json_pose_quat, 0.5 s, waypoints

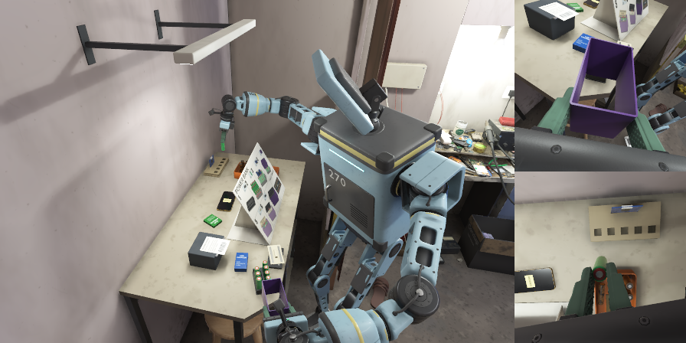R 289 -720 226, 17 -11 -98, -54 -84 0, 17. L 530 207 143, -27 -82 -50, -95 32 -1, 59. Base. Camera 833 641 973, -40 -73 -55, -87 49 -1
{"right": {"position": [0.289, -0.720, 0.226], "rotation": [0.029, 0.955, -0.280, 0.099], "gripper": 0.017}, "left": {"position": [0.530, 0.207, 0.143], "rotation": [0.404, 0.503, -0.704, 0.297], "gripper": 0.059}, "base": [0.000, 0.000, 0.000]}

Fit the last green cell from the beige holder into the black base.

{"right": {"position": [0.404, -0.555, 0.234], "rotation": [0.005, 0.992, -0.080, 0.102], "gripper": 0.009}, "left": {"rotation": [0.404, 0.503, -0.704, 0.298], "gripper": 0.050}}
